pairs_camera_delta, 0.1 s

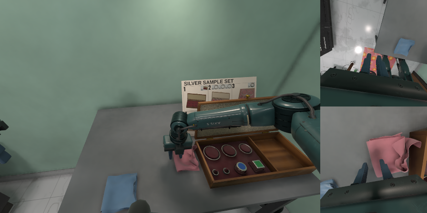R 69 221 590, -1 80 61, 99 -6 9, 35. L -387 123 312, 0 80 60, 99 -8 11, 16. Base. Head -8 37. Camera 568, 0 -80 -61

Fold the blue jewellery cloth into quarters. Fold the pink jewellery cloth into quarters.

R: position x=+3 y=+16 z=+13 rotation rx=+0.1 ry=+0.0 rz=+0.0 | L: position x=+0 y=+0 z=+0 | base forward=+0 left=+0 turn_left=+0.0
